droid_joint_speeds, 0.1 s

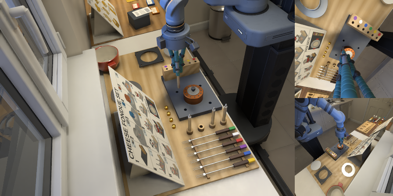R joints 26 -71 31 99 -15 58 48, 472 194 983, 0 1 -100, -34 -94 -1, 10. Torso joints 794. Base. Camera 694 929 1662, -7 -68 -73, -96 24 -13

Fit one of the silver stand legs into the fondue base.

[0.19, -0.09, 0.18, 0.21, 0.14, -0.47, 0.04, 1.00, 0.000, 0.000, 0.000, 0.00]
